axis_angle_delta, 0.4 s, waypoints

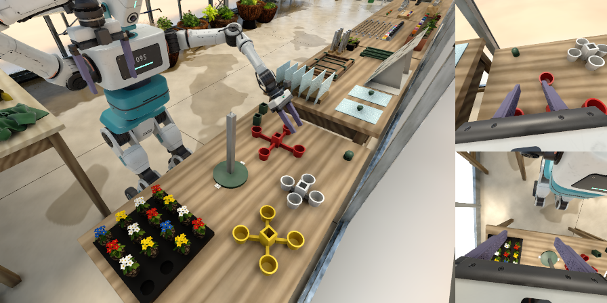R 311 -206 405, 0 0 -100, 0 100 0, 128. L 736 347 103, 71 2 -71, 3 -100 0, 58. Base. Camera 1027 -501 749, -46 56 -69, 77 64 0

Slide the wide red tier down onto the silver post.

right position: 0.0 0.0 0.0
left position: -7.2 -5.8 0.1; rotation: -0.41 -0.75 0.52 0.1
